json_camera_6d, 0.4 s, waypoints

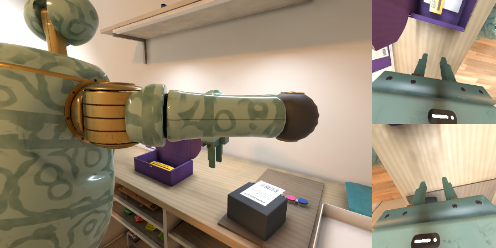R 105 132 690, 5 96 28, 60 -26 76, 40. L -251 83 951, 2 98 21, -63 17 -76, 32. Base. Camera 394, -1 -98 -21
{"right": {"position": [0.105, 0.132, 0.690], "rotation": [-0.798, -0.128, 0.589, 0.601, -0.256, 0.758], "gripper": 0.040}, "left": {"position": [-0.251, 0.083, 0.951], "rotation": [0.777, 0.117, -0.619, -0.630, 0.169, -0.758], "gripper": 0.032}, "base": [0.000, 0.000, 0.000]}

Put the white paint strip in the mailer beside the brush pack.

{"right": {"position": [0.249, 0.138, 0.641], "rotation": [-0.813, -0.119, 0.570, 0.581, -0.217, 0.784], "gripper": 0.040}, "left": {"position": [-0.251, 0.083, 0.951], "rotation": [0.777, 0.118, -0.619, -0.630, 0.169, -0.758], "gripper": 0.032}, "base": [0.000, 0.000, 0.000]}
